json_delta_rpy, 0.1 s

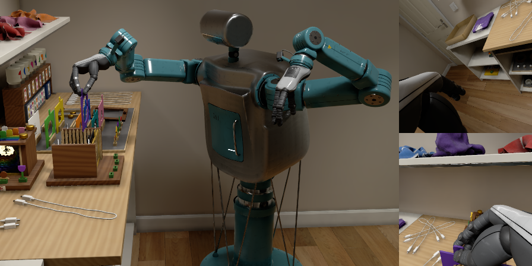R 710 24 280, 41 56 -72, 84 -55 4, 0, tips 15 39 124, 24 52 125, 6 52 125. L 297 470 246, 0 0 -100, -91 -42 0, 96, tips 15 12 123, 21 -106 124, 4 -106 125. Base. Camera 1285 1536 638, -53 -80 -30, -84 55 1

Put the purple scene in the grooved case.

{"right": {"position": {"x": -0.1, "y": 0.6, "z": -3.8}}}
